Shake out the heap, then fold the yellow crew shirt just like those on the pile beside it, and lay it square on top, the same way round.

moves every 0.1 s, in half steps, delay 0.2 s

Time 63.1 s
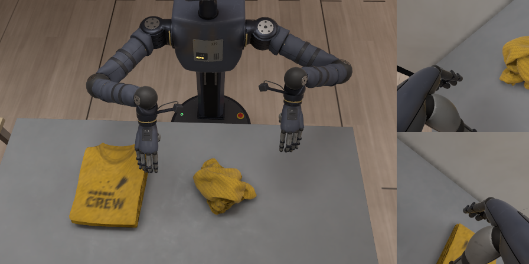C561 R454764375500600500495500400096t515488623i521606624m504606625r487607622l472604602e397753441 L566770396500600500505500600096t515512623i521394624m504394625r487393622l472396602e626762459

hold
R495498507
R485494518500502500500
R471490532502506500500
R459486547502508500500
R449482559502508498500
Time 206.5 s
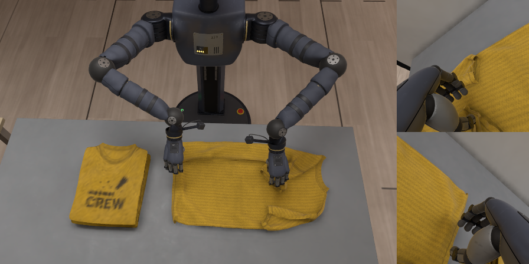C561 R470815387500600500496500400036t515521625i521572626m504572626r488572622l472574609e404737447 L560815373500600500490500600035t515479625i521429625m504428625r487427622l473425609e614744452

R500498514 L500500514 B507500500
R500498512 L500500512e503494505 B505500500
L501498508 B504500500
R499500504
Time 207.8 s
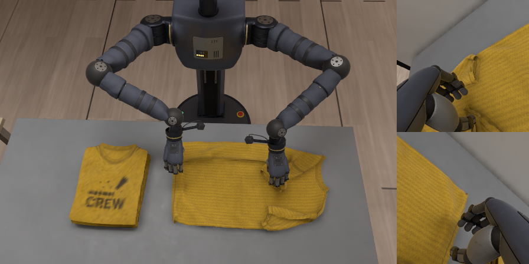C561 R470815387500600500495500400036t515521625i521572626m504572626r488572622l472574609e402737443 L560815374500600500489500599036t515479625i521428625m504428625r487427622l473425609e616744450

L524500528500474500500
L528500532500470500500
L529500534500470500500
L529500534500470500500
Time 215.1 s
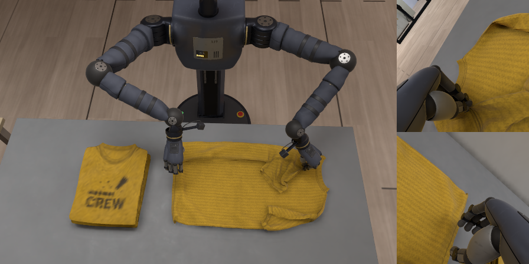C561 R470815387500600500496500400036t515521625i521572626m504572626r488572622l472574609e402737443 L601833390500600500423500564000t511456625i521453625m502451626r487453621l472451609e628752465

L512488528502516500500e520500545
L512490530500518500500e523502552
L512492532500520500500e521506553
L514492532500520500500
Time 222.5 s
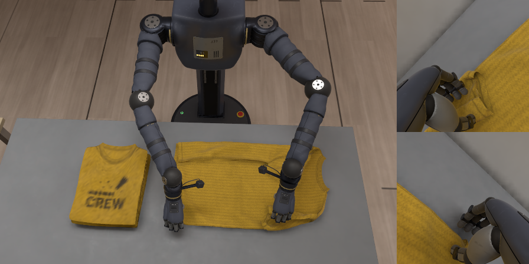C561 R470836336500600500501500400032t515524624i521570626m504570626r488571622l472573609e437765431 L565832344500600500523500597035t515478624i521428625m504428626r487427622l473425609e601758437

R498506500
hold
L500500500
hold
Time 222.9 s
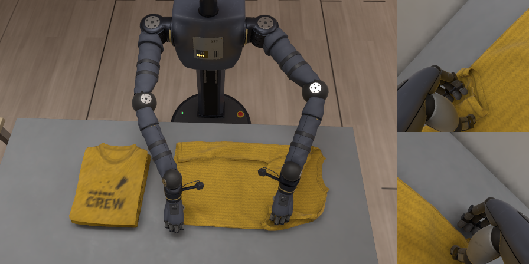C561 R470839336500600500502500400032t515523624i521570626m504570626r488571622l472573609e439767431 L564836343500600500525500597035t515478624i521428625m504428626r487427622l473425609e600762436

R500502500t500504500i500495500m500495500r500496500l500495500 Lt500495500i500504500m500505500r500505500l500503500
R500502502t500505500i500494500r500495500 Lm500506500l500504500
R499502504i500494500m500494500r500495500l500495500 Lt500495500i500504500m500506499r500506500l500504500
Rt500504500i500494500m500494500r500495500l500495500 Lt500495500i500504500m500506499r500506500l500505500
R499504504t500504500i500494500m500494500r500495500l500495500 Lt500496500i500504500m500506500r500506500l500505500
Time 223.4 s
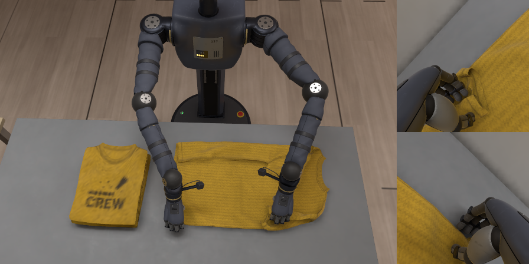C561 R470839336500600500502500400025t515526624i521565626m504566626r488567622l472569609e438767431 L564836343500600500525500597027t515474624i521431625m504433626r487431622l473428609e600762436

Ri500494500m500494500r500495500l500495500 Lt500496500i500504500r500506500l500505500
R499502504t500504500i500494499m500494499r500495500l501495500 Lt500496500i500504500m500505500r500506500l500505500
R499504504t500504500i500494500m500494500r500495500l501495500 Lt500495500i500504500m500505500r500506500l500506500
R499504504t500504500i500494500m500495500r500495500l500495500 Lt500495500i500505500m500505500r500506500l500506500
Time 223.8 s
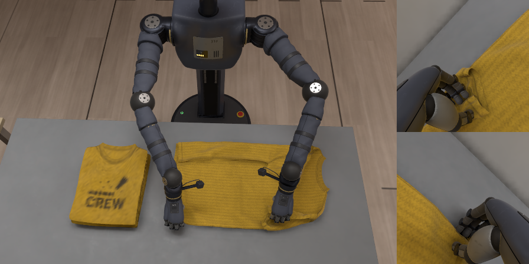C561 R470839337500600500502500400014t515530624i521559626m504559626r488562622l472563609e437767431 L564836343500600500525500597017t515470625i521436625m504439626r487439622l472434609e600762436

R499502504t500504500i500495500m500495500r500495500l500496500 Lt500495500i500505500m500505500r500506500l500506500
R499504504t500505500i500493499m500494500r500495500l500496500 Lt500495500i500505500m500506500r500506500l500506500
R499504504t500505500i500494499m500494500r500495500l500495500 Lt500495500i500505500m500506500r500506500l500506500
R499504504t500506500m500494500r500495500l500495500 L500500500t500495500i500505500m500506500r500506500l500506500
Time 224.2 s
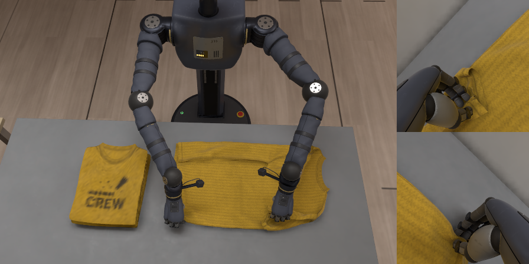C561 R470839338500600500502500400004t515534624i521553626m504553626r487556622l472557609e436766431 L564836343500600500525500597006t515464625i521441625m504445626r487446622l472441610e600762436

R499504504t500504500i499497499m500497499r500494500l500495500 Lt500494500i500505500m500506500l500506500
Rt501515496i499491497m501494497l500495500 Lt500492499i500506499l500505500
Rt503527489i498484493m501490495 Li500507499
Rt504535483i497479490m501488493 Lt500496498i500507498
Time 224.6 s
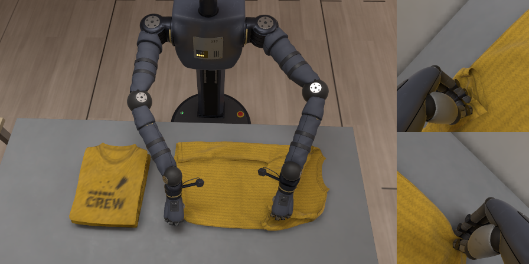C561 R470839338500600500502500400002t515535626i521552626m504550627r487549622l472551609e434765431 L564836343500600500525500597000t515462626i521445626m504450627r487452622l472449610e600762437

Lt500495498m501503498
Rt505534484 Lt501483495i499508497m501506497
R498504500 Lt502470489i498513495m501508495
Lt504463483i498518492m501510494
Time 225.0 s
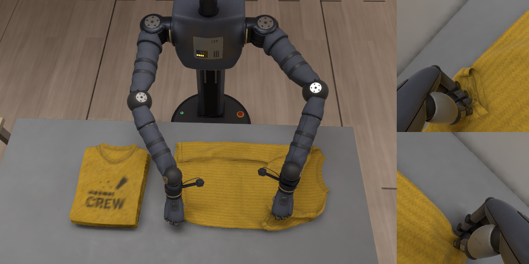C561 R470839339500600500502500400000t515536625i522551626m501550627r487548622l472549609e434765431 L564836343500600500525500597000t515463626i522448626m504452627r487453622l472451610e600762437

hold
Lt504465483
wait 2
R500502500 L501492496
R500500500 L503484492
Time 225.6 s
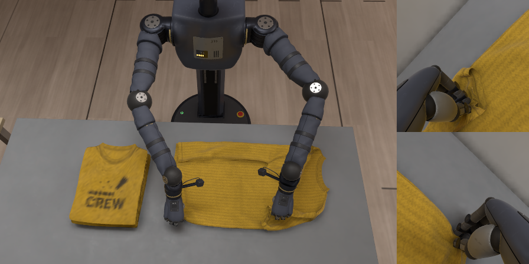C561 R470839339500600500502500400000t515536625i523551626m501550627r487548622l472549609e434765431 L564836343500600500525500597000t514459625i519447626m504453626r487453622l472451610e600762437

R500496502 L506474489500498500500
R498492502 L508468485
R498488502 L510460483500498500500
R500486502 L515456482500496500500
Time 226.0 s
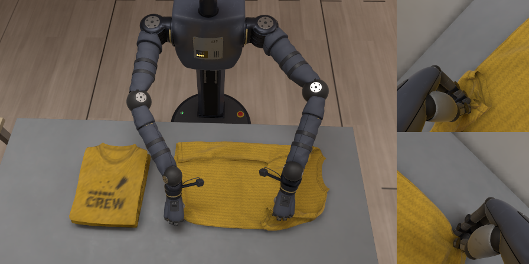C561 R470838339500600500502500400000t515536625i523551626m501550627r487548622l472549609e434765431 L565832341500600500524500597000t514459625i519447626m504453626r487453622l472451610e600761436

R499484504 L519456482e493478493
R499484506 L520460485500496500500
R499484508498500500500 L522460485500494500500
R501482510496500499500 L526462486500494500500
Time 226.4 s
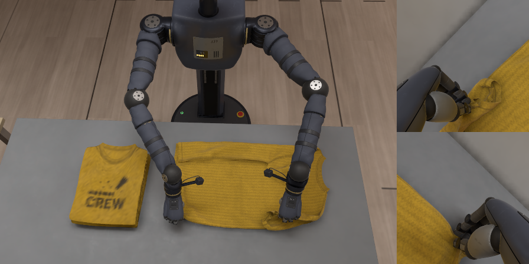C561 R470835339500600500502500400000t515536625i523551626m501550627r487548622l472549609e432763431 L569823338500600500522500598000t514459625i519447626m504453626r487453622l472451610e598757435

R500480512496502499500 L533464484498494500500
R500480514496502499500 L536468487500492498500
R498482514 L536468489500492500500
R500482516496500499500 L531470492500492500500
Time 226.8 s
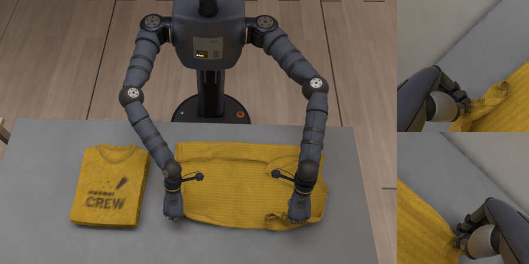C561 R470831341500600497501497400000t515536625i523551626m501550627r487548622l472549609e428759431 L575815334500600500517500598000t514459625i519447626m504453626r487453622l472451610e598755435

R500482516494502499500e479474503 L530472502498492500500
R501484518494502499500e483472506 L527472512496492499500
R499484520494502501500e481480505 L527476520496492499500
R501486522494502501500e479486507 L526478528496494499500
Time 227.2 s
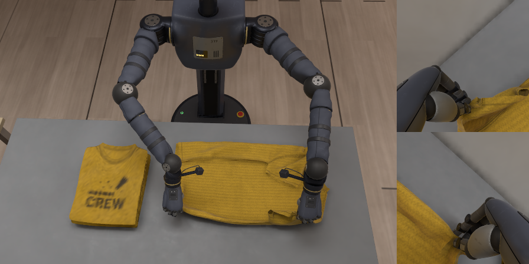C561 R470828345500600493500493400000t515536625i523551626m501550627r487548622l472549609e423754432 L582808333500600499511501599000t514459625i519447626m504453626r487453622l472451610e599752435

R501486520492502499500e479486507 L522480531496494501500
R499488522492502499500e481488505 L517486535496492501500
R499488522494502501500e483484508 L513488534496496499500
R499492522494502501500 L513490534496498499500
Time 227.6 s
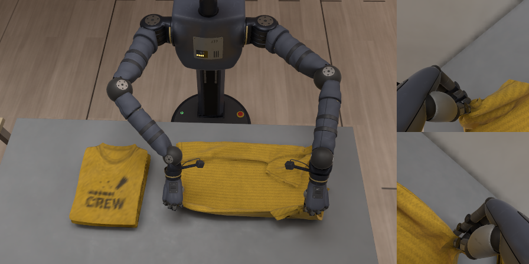C561 R470825349500599487499487401000t515536625i523551626m501550627r487548622l472549609e419750434 L588804339500600496506504600000t514459625i519447626m504453626r487453622l472451610e608748442

R501494522494502501500 L511492534496500501500
R501494522492502499500 L509494536496500501500
R499496520494502499500 L507496535
R499496518496502501500 L506496531498500500500
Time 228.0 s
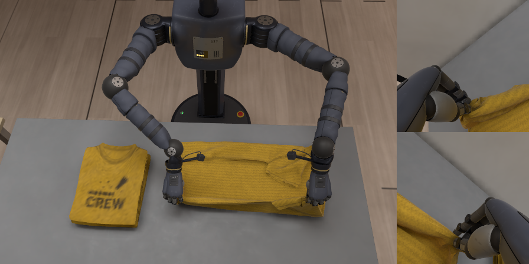C561 R470823354499598482497482402000t515536625i523551626m501550627r487548622l472549609e415748435 L590802347500600492504508600000t514459625i519447626m504453626r487453622l472451610e616746450

R500496514496502501500 L503498523498500500500e517496523
R501500510496502499500 L502500516498500500500e510494514
L501500508
R500500502
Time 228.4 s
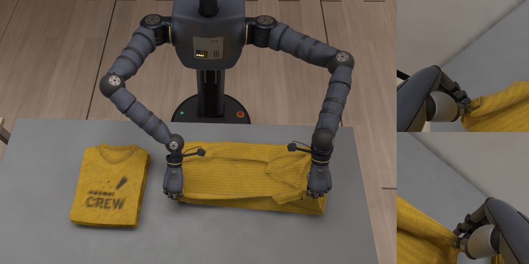C561 R470822357499598478496478403000t515536625i523551626m501550627r487548622l472549609e412747436 L591801353500599490504510599000t514459625i519447626m504453626r487453622l472451610e622746456

hold
hold
hold
L500500502
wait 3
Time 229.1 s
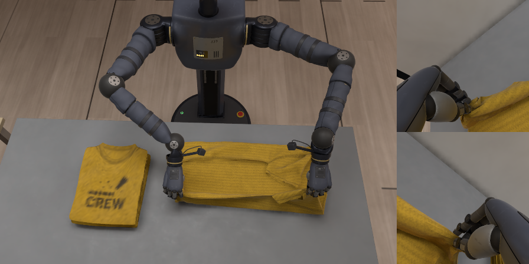C561 R470822358499597478495478403000t515536625i523551626m501550627r487548622l472549609e412747437 L591801354500599490504510599000t514459625i519447626m504453626r487453622l472451610e622745457

hold
R501500504 L501500506
R501502506498500500500 L500500514498500500500
R499502510 L499502524
R498504512498500500500 L497504532496500501500
R500504514496500501500 L499506538496500501500
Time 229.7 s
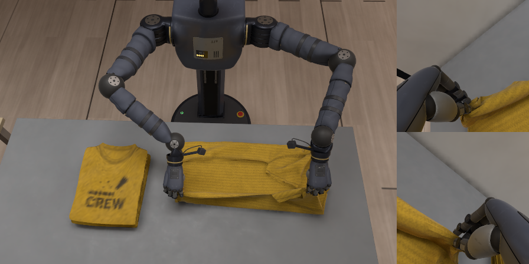C561 R470822358499597477495477403000t515536625i523551626m501550627r487548622l472549609e412748437 L591801356500599489504511599000t514459625i519447626m504453626r487453622l472451610e623746458

R502506516496500501500 L498508542496500501500
R502508516496500499500 L498512544494500499500
R500508516496500499500 L498514544494500499500
R500508516 L498514544496500501500
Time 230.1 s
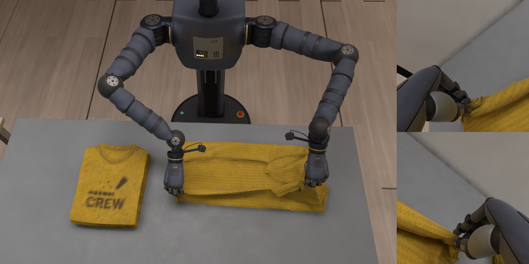C561 R470823362499597474496474404000t515536625i523551626m501550627r487548622l472549609e410748437 L591803364499599485504515599000t514459625i519447626m504453626r487453622l472451610e628747466

R500510514498500500500 L498516544496500501500
R500510514496500499500 L499522546496500499500
R500510514 L499526546496500499500
R500510512498500502500 L498528544496500501500
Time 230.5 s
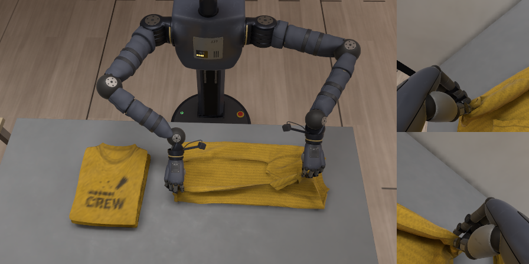C561 R471825365499596472496472404000t515536625i523551626m501550627r487548622l472549609e409750438 L591806374499598481504519598000t514459625i519447626m504453626r487453622l472451610e633750474

R502512512498500502500 L498528544496500501500
R502512512498500500500 L498530542494500499500
R501510510496500499500 L498530540494500499500i500520491
R501510510 L497530536496500501500
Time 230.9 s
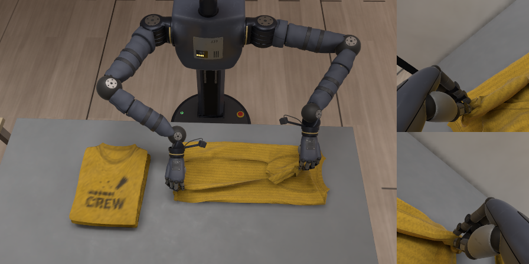C561 R471828368498595470496470405000t515536625i523551626m501550627r487548622l472549609e408752438 L591813384499597477504523597000t514459625i519447626m504453626r487453622l472451610e636753483

R501510510498500500500 L497532534496502501500
R501512508498500500500 L499534532496502499500
R501512508 L498534530494500499500t504475486i497515492
R501510506498500500500 L496532526
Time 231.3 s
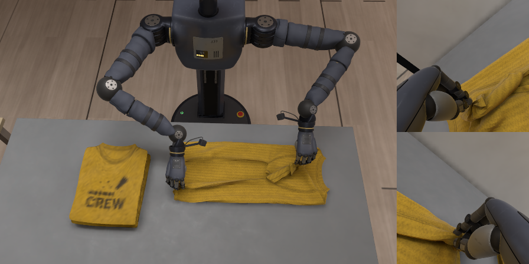C561 R471830370499595468496468405000t515536625i523551626m501550627r487548622l472549609e407754438 L590820391499596473505527596000t515450623i522451625m504454625r487453622l472451610e638756489

R501506504496500499500 L499528522496500501500i496515493
R501506504 L500522516t500505502i496499501m500496500r500496500l501496500
L499516510498500500500t500505502m500497500
Lt500508502i497500500m500497500
